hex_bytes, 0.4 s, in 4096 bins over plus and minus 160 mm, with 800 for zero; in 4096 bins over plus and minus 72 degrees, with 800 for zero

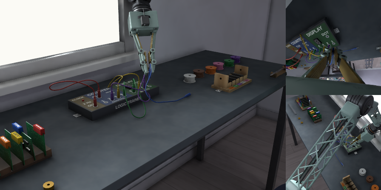R 20 362 1186, 11 82 -57, 98 -1 18, 9. Camera 466, 0 37 93, 100 1 0

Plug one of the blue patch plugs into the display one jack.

8407E9845800800800FFF
